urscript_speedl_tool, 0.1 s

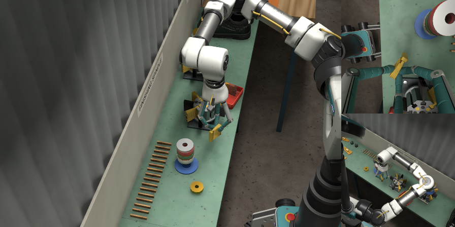R 110 1093 1000, 5 100 1, -72 3 69, 6, tips 0 -14 199, 5 4 197, -5 5 197. Camera 1195, -3 71 70, 100 4 0

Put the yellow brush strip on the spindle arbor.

speedl(in_tool([-0.054, 0.012, -0.100, 0.05, 0.12, 1.59]), a=5)
rq_move(247)
set_thumb([0.000, 0.000, 0.000])
set_index([0.000, 0.000, 0.000])
set_middle([-0.012, -0.003, 0.010])
